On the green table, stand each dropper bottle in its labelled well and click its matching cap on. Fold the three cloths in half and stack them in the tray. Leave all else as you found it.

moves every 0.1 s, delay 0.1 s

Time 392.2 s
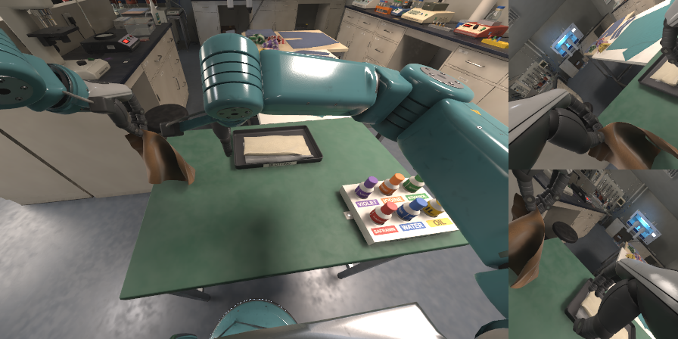C550 R485566330498600510477490597050t515514624i521579626m504580625e564534312 L435558332498599514502514401000t516458623i521444625m504447624e379543265 E492550

R523500501501500500500 L516481497504499500500
R524501502501500500500 L519483496504500500500
R526503502501500500500e527501496 L521486495504500501500
R527504502501500500500e529501494 L523489494504500501500
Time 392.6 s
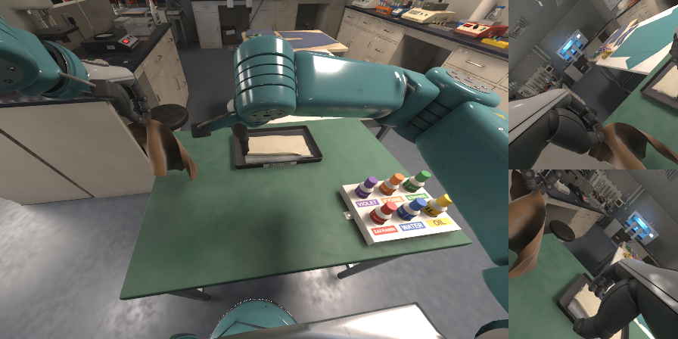C550 R495567330498599511477488597050t515514624i521579626m504580625e574535311 L443550330497598520502520402000t516458623i521444625m504447624e384540271 E492550

R528504501501500500500e529502493 L526491494504500500500
R527505501502500500500 L526491494503500500500
R527507502 L526494494502500501500e517491517
R527507502501501500500 L526495494e515485514
